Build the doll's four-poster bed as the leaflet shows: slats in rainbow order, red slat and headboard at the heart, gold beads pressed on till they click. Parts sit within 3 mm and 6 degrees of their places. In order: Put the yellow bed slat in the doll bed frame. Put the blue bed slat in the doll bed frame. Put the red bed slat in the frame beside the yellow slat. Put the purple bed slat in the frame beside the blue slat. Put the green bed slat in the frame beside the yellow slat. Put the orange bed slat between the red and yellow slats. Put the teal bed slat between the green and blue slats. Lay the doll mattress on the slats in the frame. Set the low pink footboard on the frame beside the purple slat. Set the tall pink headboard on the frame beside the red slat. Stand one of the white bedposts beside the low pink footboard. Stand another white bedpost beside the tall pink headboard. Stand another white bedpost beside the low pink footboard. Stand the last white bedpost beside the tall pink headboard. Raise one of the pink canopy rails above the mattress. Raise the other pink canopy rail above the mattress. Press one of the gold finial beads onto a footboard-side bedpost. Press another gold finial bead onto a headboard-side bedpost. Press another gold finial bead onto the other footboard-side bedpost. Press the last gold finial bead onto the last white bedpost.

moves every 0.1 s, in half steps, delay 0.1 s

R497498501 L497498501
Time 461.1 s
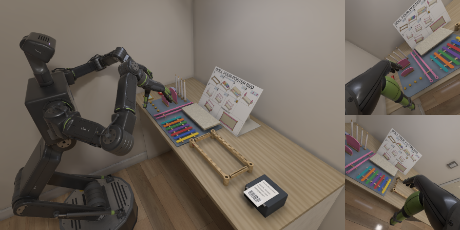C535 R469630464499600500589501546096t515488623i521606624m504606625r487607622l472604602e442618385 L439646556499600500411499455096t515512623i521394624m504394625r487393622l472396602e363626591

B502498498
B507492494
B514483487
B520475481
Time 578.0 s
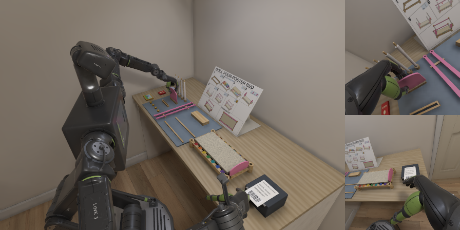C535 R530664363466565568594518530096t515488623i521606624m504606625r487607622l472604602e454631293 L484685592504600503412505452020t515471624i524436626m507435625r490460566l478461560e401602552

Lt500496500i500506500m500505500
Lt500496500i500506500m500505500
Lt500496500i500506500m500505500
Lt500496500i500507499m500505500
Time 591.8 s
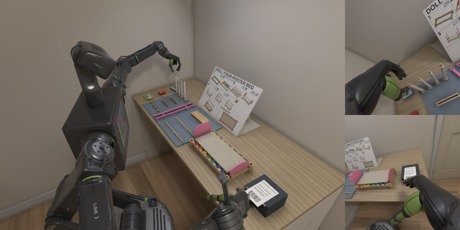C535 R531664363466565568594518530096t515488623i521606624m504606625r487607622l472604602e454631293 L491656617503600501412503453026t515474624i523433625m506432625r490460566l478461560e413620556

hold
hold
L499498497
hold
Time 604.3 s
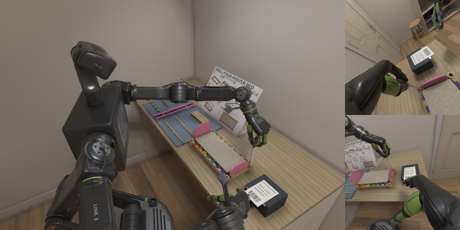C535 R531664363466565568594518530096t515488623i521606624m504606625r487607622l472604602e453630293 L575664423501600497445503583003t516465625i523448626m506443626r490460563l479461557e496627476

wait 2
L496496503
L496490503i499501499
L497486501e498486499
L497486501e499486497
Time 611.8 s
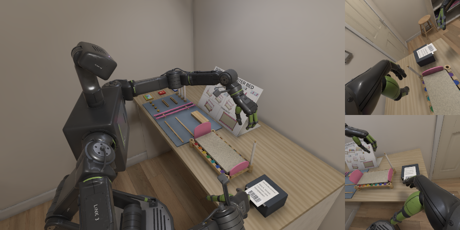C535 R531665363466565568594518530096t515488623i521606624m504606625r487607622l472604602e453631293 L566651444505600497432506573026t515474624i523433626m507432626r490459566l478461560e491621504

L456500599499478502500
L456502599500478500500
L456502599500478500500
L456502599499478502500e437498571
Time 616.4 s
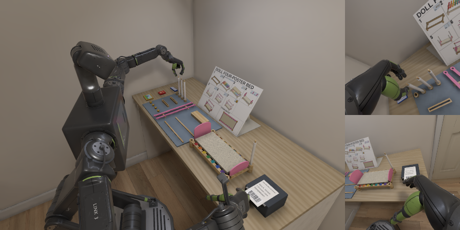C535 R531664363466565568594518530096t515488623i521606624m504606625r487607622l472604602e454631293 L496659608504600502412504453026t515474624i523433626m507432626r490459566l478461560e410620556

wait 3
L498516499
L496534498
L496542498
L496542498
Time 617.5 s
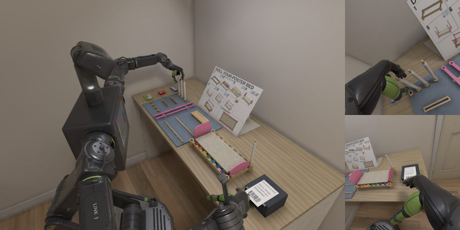C535 R531664363466565568594518530096t515488623i521606624m504606625r487607622l472604602e454631293 L495673608504600501412504453026t515474624i523433626m507432626r490459566l478461560e409620556

L499498497
L499496497t500495500i500506500m500506500
hold
Li500507499
Lt500496500i500507499m500506499
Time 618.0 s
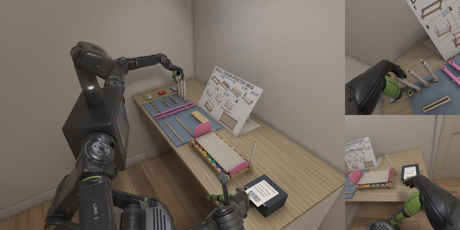C535 R531664363466565568594518530096t515488623i521606624m504606625r487607622l472604602e454631293 L495673608504600501412504453018t515470624i523437626m507437626r490459566l478461560e409620556

Li500506500m500506500
Lt500497500
Lt500496500i500505500m500505500
Li500506500m500506500
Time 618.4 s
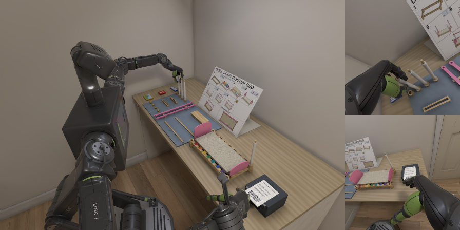C535 R531664363466565568594518530096t515488623i521606624m504606625r487607622l472604602e454631293 L495673608504600501412504453008t515467624i524444626m507443626r490459566l478461560e409620556

Lt499500500i500504500m500501500
Lt500497499i500501499m500501499r500500499l501500499
Lr500500498l501500498
Li500499499
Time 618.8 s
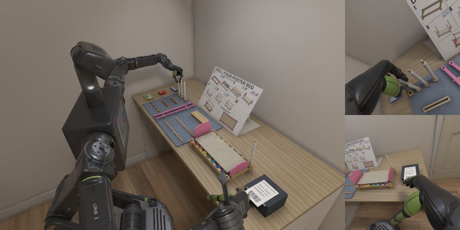C535 R531664363466565568594518530096t515488623i521606624m504606625r487607622l472604602e454631293 L495673608504600501412504453005t515467625i524447626m507445626r490459565l479461559e409620556

Lr500500498l500500498
hold
hold
L498474499
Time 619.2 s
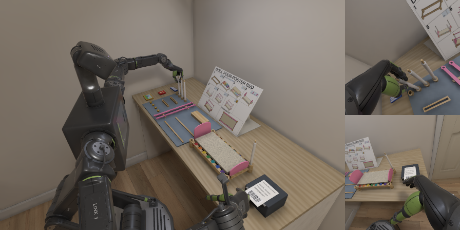C535 R531664363466565568594518530096t515488623i521606624m504606625r487607622l472604602e454631293 L495673608504600501412504453005t515466624i524446625m507444626r490459563l479461557e409620556

L498446499
L499420497
L501404498
L500396500
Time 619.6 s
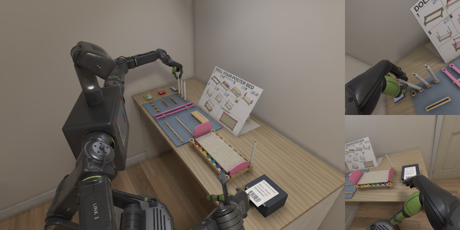C535 R531664363466565568594518530096t515488623i521606624m504606625r487607622l472604602e454631293 L495663608504600501412504453005t515466624i524446625m507444626r490459563l479461557e409619556

L499392497
L501390494
L504392488e546494499
L511404467e539488498
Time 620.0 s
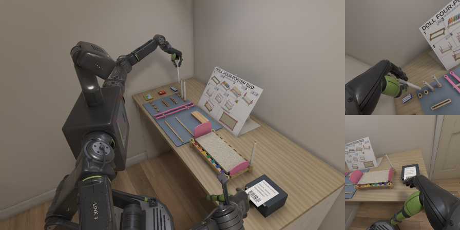C535 R531664363466565568594518530096t515488623i521606624m504606625r487607622l472604602e454631293 L495640607504600501412504453005t515466624i524446625m507444626r490459563l479461557e414619556

L518422449e530488498
L521452443502514501500e520494497
L521480443500528500500e510496498
L523502435499536502500
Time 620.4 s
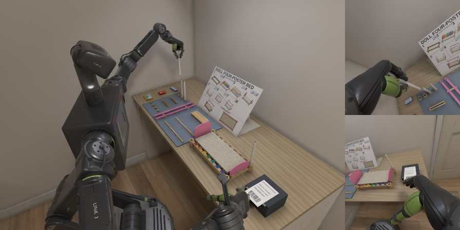C535 R531665363466565568594518530096t515488623i521606624m504606625r487607622l472604602e454630293 L498624598504600502410504457005t515466624i524446625m507444626r490459563l479461557e421617556

L528514422500538500500
L534524411498536499500
L537528406498534499500
L538530403498534499500
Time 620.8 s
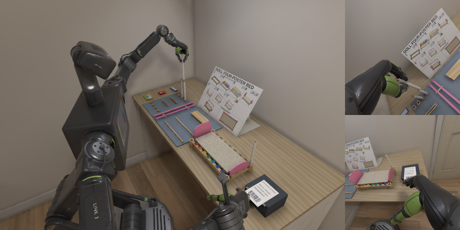C535 R531664363466565568594518530096t515488623i521606624m504606625r487607622l472604602e454631293 L505627582504600500402504483005t515466624i524446625m507444626r490459563l479461557e420618556

L537528402498534499500
L537528402498534499500
L537530402498536499500
L537530402500536500500
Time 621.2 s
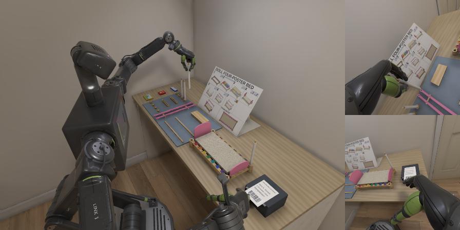C535 R531664363466565568594518530096t515488623i521606624m504606625r487607622l472604602e454631293 L513633560504600499400504509005t515466624i524446625m507444626r490459563l479461557e422619556

L538530404500534500500
L538530404498534499500t501497499m499502499e540506497
L536528403498534499500e544506494
L536528403498534499500e550506491
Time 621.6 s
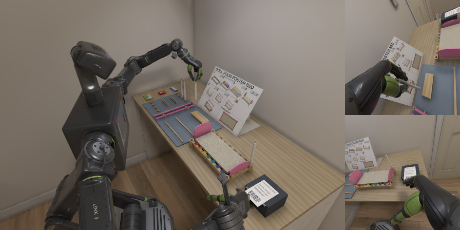C535 R531664363466565568594518530096t515488623i521606624m504606625r487607622l472604602e454630293 L521641539503600498407504535005t515465624i524446625m507444626r490459563l479461557e430621555

L536528403500534500500
L536528403500534500500
L535530405498534499500
L536530403499534497500
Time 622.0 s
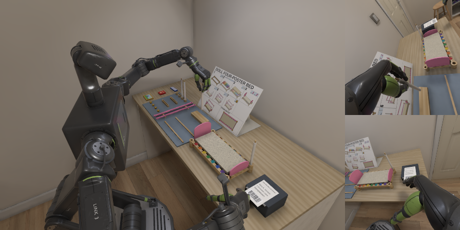C535 R531665363466565568594518530096t515488623i521606624m504606625r487607622l472604602e454631293 L530648518502600497419504558005t516465624i524446625m506444625r490459563l479461557e442624552

L535528405501534498500
L533526409500532500500
L529528416500530500500
L519528442498520499500e542508473
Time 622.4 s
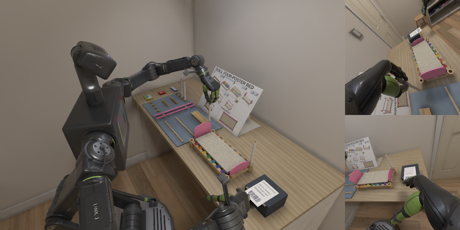C535 R531665363466565568594518530096t515488623i521606624m504606625r487607622l472604602e453631293 L538654497502600496437504577005t516465624i524446625m506444625r490459563l479461557e457628544

L510524469498510499500
L503512490
L498504499
Lt499498500
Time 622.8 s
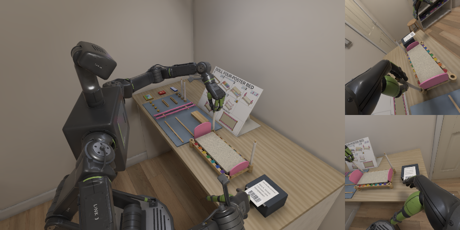C535 R531665363466565568594518530096t515488623i521606624m504606625r487607622l472604602e453631293 L541660488501600496445504583005t516465624i524446625m506444625r490459563l479461557e463629540

hold
hold
hold
L498496504
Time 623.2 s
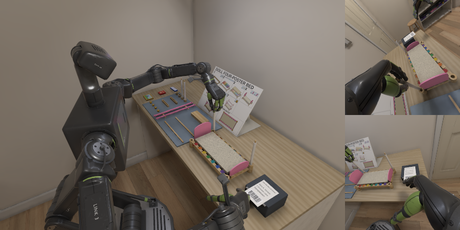C535 R531665363466565568594518530096t515488623i521606624m504606625r487607622l472604602e453631293 L541660488502600495445505583005t516465624i524446625m506444625r490459563l479461557e463629540

L497496505
hold
hold
hold
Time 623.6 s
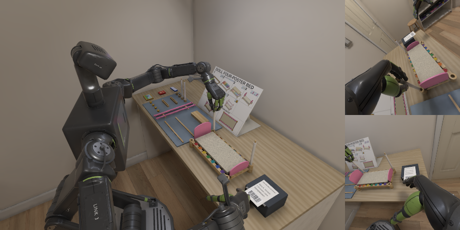C535 R531665363466565568594518530096t515488623i521606624m504606625r487607622l472604602e453631293 L541659488502600495445505583005t516465625i524446625m506444625r490459563l479461557e463629541

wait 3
L495500497504502500500
L492502494508504502500
L494504494
L496506498
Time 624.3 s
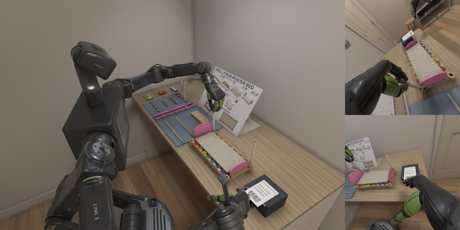C535 R531665363466565568594518530096t515488623i521606624m504606625r487607622l472604602e453631293 L540660488501600499446501584005t516465625i524446625m506444625r490459563l479461557e464629540

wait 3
L497498501
hold
hold
L497500501
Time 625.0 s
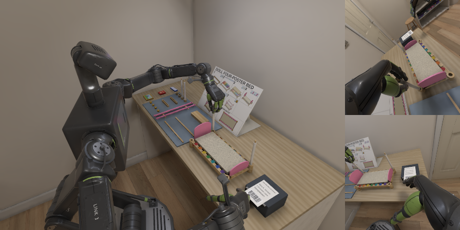C535 R531665363466565568594518530096t515488623i521606624m504606625r487607622l472604602e453631293 L540661487501600499446501584005t516465625i524446625m506444625r490459563l479461557e464629540

L496504503497498501500
L496506503
L499508502
L500510500
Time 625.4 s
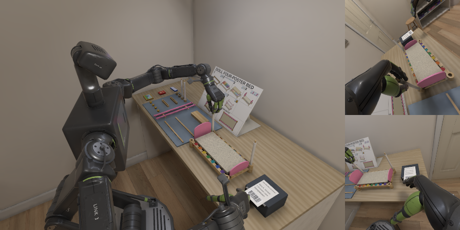C535 R531665363466565568594518530096t515488623i521606624m504606625r487607622l472604602e453631293 L540662488500600498445502584005t516465625i524446625m506444625r490459563l479461557e463630540

L498512499
hold
hold
L497498501
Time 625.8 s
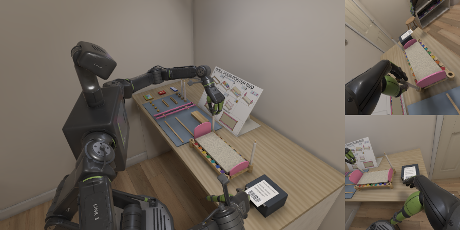C535 R531665363466565568594518530096t515488623i521606624m504606625r487607622l472604602e453631293 L540664487500600498445502584005t516465625i524446625m506444625r490459563l479461557e463631540

hold
L497500501
L499506502
L499514502
L497518501
L497516501m500501499
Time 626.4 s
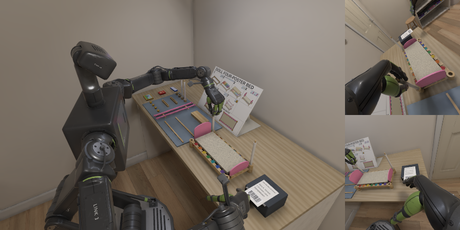C535 R531665363466565568594518530096t515488623i521606624m504606625r487607622l472604602e453631293 L540666488500600498445502584005t516465625i524446625m506444625r490459563l479461557e463632540

L497510501t500499500m500501500
Lt500501500i500499500m500499500
Lt500503500i500496500m500497500
Lt500506500i500494500m500494500
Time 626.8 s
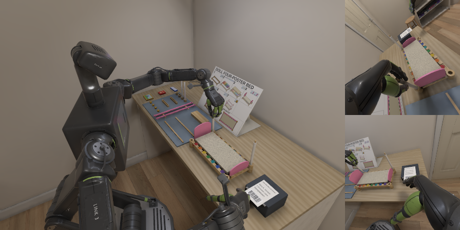C535 R531665363466565568594518530096t515488623i521606624m504606625r487607622l472604602e453631293 L540669488500600498445502584006t516466625i524446625m506444626r490459563l479461557e462633540

Lt500510500i500488500m500488500r500500501l500500501
Lt500506500m500491500r500500502l500500502
hold
Lr500500502
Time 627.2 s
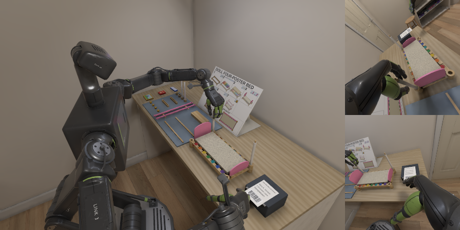C535 R531665363466565568594518530096t515488623i521606624m504606625r487607622l472604602e453631293 L540669488500600498445502584024t515474625i524435625m506434625r490459564l479461558e462633540

Ll500500501
hold
hold
L497474501
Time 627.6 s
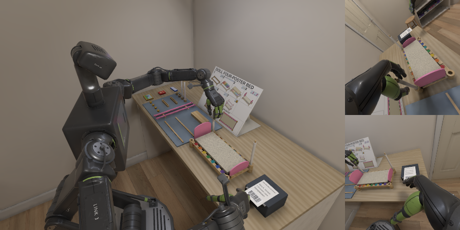C535 R531665363466565568594518530096t515488623i521606624m504606625r487607622l472604602e453631293 L540669488500600498445502584026t515474625i524433625m506432625r490459566l478461559e462633540

L497448501
L497430505500498500500
L492430519500494500500
L480454550501482498500
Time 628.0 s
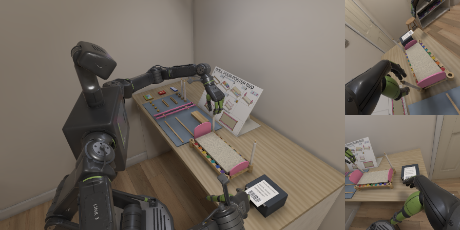C535 R531665363466565568594518530096t515488623i521606624m504606625r487607622l472604602e453631293 L540660488500600498445502583026t515474625i524433625m506432625r490459566l478461559e463630540

L467486582500468500500e434486542
L463500598498462499500
L462502600498464499500
L462502600500464500500
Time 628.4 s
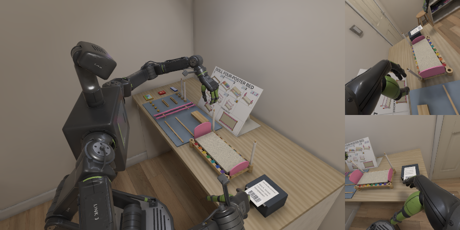C535 R531665363466565568594518530096t515488623i521606624m504606625r487607622l472604602e453631293 L534654503501600498429502570026t515474625i524433625m506432625r490459566l478461559e451626548

L462502597500462500500
L462500596501462498500
L462502596500464500500
L463502598500462500500
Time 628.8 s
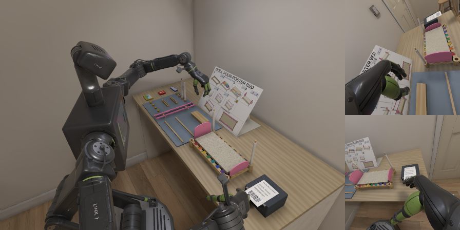C535 R531665363466565568594518530096t515488623i521606624m504606625r487607622l472604602e453631293 L526655525502600498412503547026t515474625i524433625m506432625r490459566l478461559e434625554

L463502598500462500500
L462500596501464498500
L462500597502462501500
L464500597502462501500
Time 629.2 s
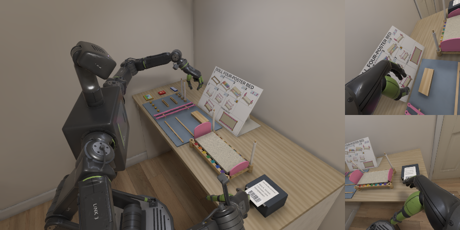C535 R531665363466565568594518530096t515488623i521606624m504606625r487607622l472604602e454631293 L519656547503600499402503520026t515474625i524433625m506432625r490459566l478461559e421622556

L464500597501462498500
L462502596501464498500
L462502596500464500500
L462502596500462500500
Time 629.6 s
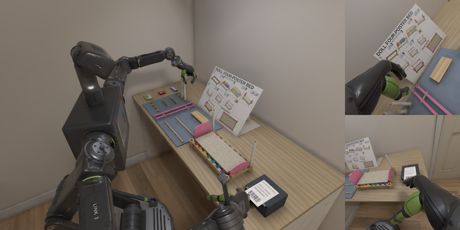C535 R531664363466565568594518530096t515488623i521606624m504606625r487607622l472604602e454631293 L511656568504600500400504492026t515474625i524433625m506432625r490459566l478461559e412620556

L462500596503462499500
L464500592503464499500
L468502585500466500500
L478510558500476500500
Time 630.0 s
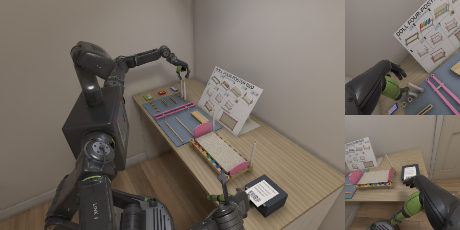C535 R531664363466565568594518530096t515488623i521606624m504606625r487607622l472604602e454631293 L503657590504600501407504464026t515474625i524433625m506432625r490459566l478461559e409619556

L487516532502488501500
L493510512502494501500
L499502502
hold
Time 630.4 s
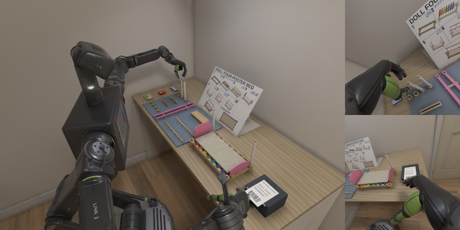C535 R531664363466565568594518530096t515488623i521606624m504606625r487607622l472604602e454631293 L500660599503600501412504452026t515474625i524433625m506432625r490459566l478461559e409619556

hold
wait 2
L499498497
L500498496
hold
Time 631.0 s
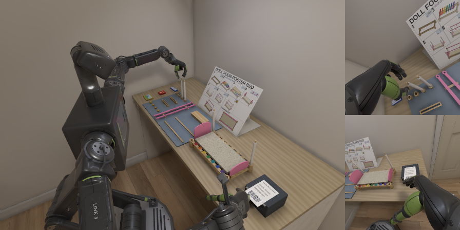C535 R531664363466565568594518530096t515488623i521606624m504606625r487607622l472604602e454631293 L500660599503600502412504452026t515474625i524433625m506432625r490459566l478461559e409619556

hold
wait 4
L499514497
L499532497
L499542497500502500500
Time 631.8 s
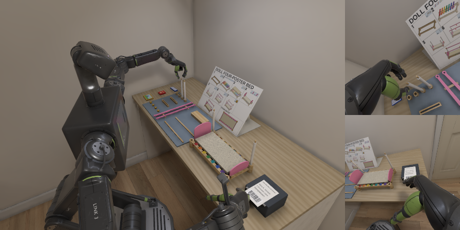C535 R531664363466565568594518530096t515488623i521606624m504606625r487607622l472604602e454631293 L500661598503600502412504452026t515474625i524433625m506432625r490459566l478461559e409619556

L499542497
L498538499
L498530499501500498500
L499518497
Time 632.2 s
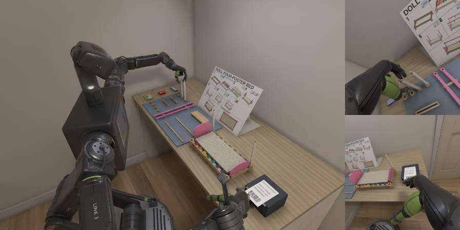C535 R531664363466565568594518530096t515488623i521606624m504606625r487607622l472604602e454631293 L500670598503600501412504453026t515474625i524433625m506432625r490459566l478461559e409619556

hold
hold
Lt500494500i500505500m500505500
hold
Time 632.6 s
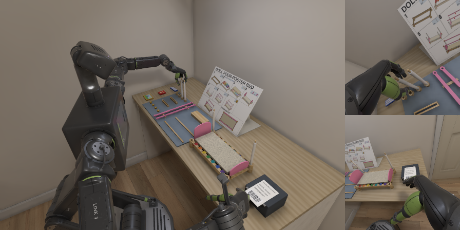C535 R531664363466565568594518530096t515488623i521606624m504606625r487607622l472604602e454631293 L500673598504600502412504453026t515474625i524433625m506432625r490459566l478461559e408619556

Lm500505500
Lt499495500i500505500m500505500
Lt499495500i500505500m500505500
Lt500495500i500505500m500505500
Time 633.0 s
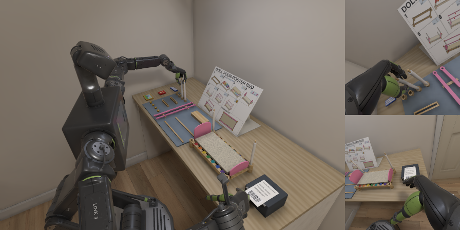C535 R531664363466565568594518530096t515488623i521606624m504606625r487607622l472604602e454631293 L500673598504600502412504453013t515467625i524439625m506439626r490459566l478461559e408619556

Lt500495500i499505500m500505500
Lt500495500i500505500m500506500
Lt500500499i500505500m500500499
Lt500498499i500503500m500502499
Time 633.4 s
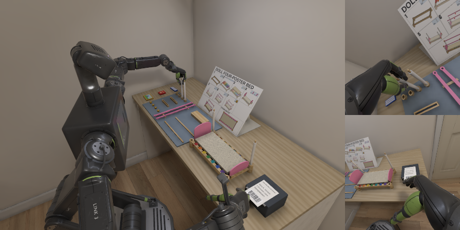C535 R531664363466565568594518530096t515488623i521606624m504606625r487607622l472604602e454631293 L500673598504600502412504453005t515464625i524445626m506443627r490459566l478461559e408619556

Lt500494498i499501499m500503498r500500499l501500499
Lr500500498l501500498
hold
Lr500500498l500500498
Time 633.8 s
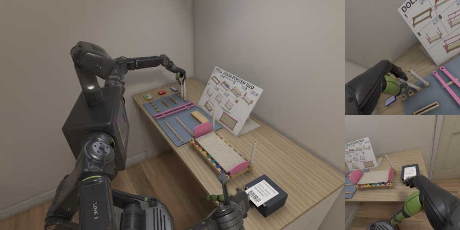C535 R531664363466565568594518530096t515488623i521606624m504606625r487607622l472604602e454631293 L500673598504600502412504453004t515463625i524445625m506443626r490459564l479461558e408619556

hold
L500492500
L500474500
L498450499
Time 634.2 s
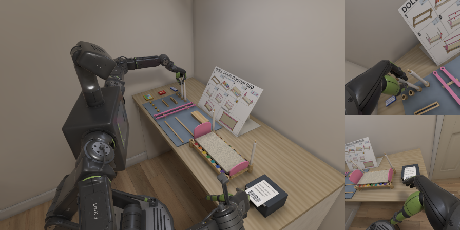C535 R531664363466565568594518530096t515488623i521606624m504606625r487607622l472604602e454631293 L500672598504600502412504453004t515463625i524445625m506443626r490460563l479461557e408619556

L498424499
L499406497
L499394497
L499392497
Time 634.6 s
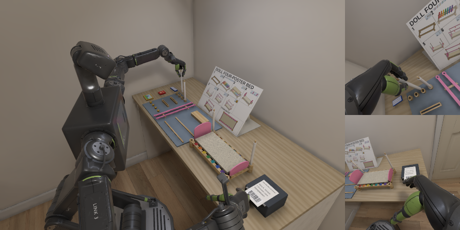C535 R531664363466565568594518530096t515488623i521606624m504606625r487607622l472604602e454631293 L500655598504600502412505453004t515463625i524445625m506443626r490460563l479461557e408618556

L500392496
L501392489
L506400467
L512414448499502502500
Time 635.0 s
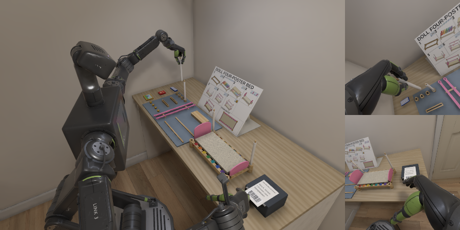C535 R531664363466565568594518530096t515488623i521606624m504606625r487607622l472604602e454631293 L500632597504600502412505453004t515463625i524445625m506443626r490460563l479461557e416619556

L515438433500512500500
L516468423500522500500
L519492410500526500500
L521504402500526500500
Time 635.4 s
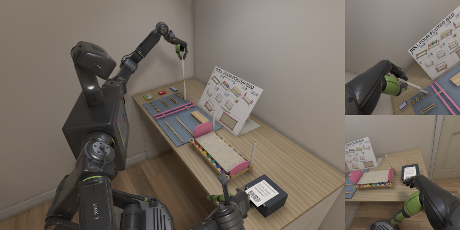C535 R531665363466565568594518530096t515488623i521606624m504606625r487607622l472604602e454631293 L503621581504600502407504463004t515463625i524445625m506443626r490460563l479461557e422619556

L522510396500526500500
L523512394498526499500
L524512395498524499500
L524512395498524499500e517502498
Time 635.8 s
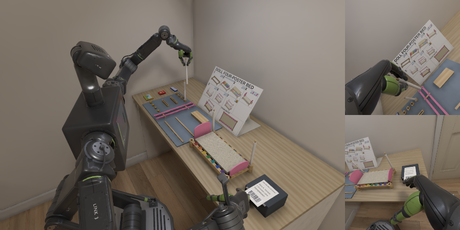C535 R531664363466565568594518530096t515488623i521606624m504606625r487607622l472604602e454631293 L508624559504600501402505482004t515463625i524445625m506443626r490460563l479461557e421620556

L524514395498524499500e523502499
L522514396500522500500e530504498
L522514396499522502500e539506498
L521510398498524499500
